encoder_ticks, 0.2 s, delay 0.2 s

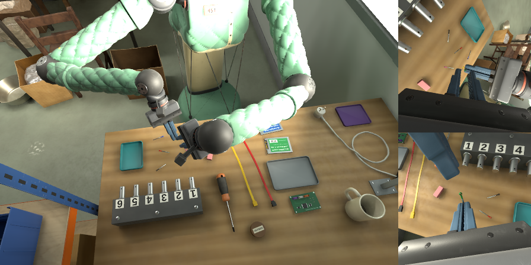R joints 38 71 -34 136 -120 77 -141, 641 -339 116, 55 16 -82, 28 -96 0, 2. L joints 70 -3 -57 77 -84 100 9, 698 -319 172, -46 -39 -80, -79 -22 57, 17. Torso joints 561. Camera 1029 -331 815, -47 11 -88, 27 96 -3
2479,2856,1659,3591,684,2924,449,2,2844,2009,1396,2928,1087,3188,2155,17,561

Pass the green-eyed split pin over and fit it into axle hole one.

2480,2855,1659,3591,685,2925,450,0,2859,2011,1352,2914,1140,3186,2152,17,560
